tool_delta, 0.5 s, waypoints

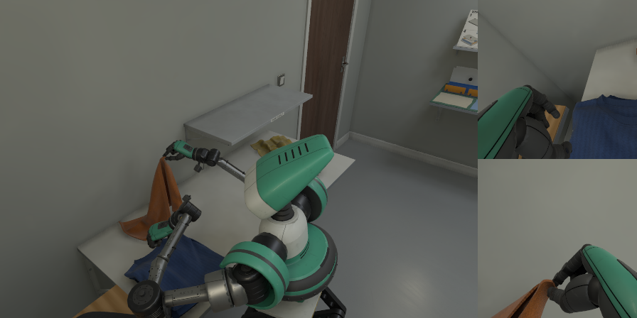R -345 797 1311, -81 54 23, -52 -84 13, 0, tips 16 39 124, 17 53 126, 6 45 63, -10 43 56, -22 42 51. L -321 950 915, -17 99 -1, 99 17 4, 25, tips 14 -19 124, 15 -74 125, 6 -43 74, -10 -40 66, -21 -39 59. Base. Camera 1170, -1 53 85, 100 2 0

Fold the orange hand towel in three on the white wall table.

R469559431481487507500t503525489i505471486m500500500r500500500l500500500 L500500500500500500499t500500500i500500500m500500500r500500501l500500501 B500500500
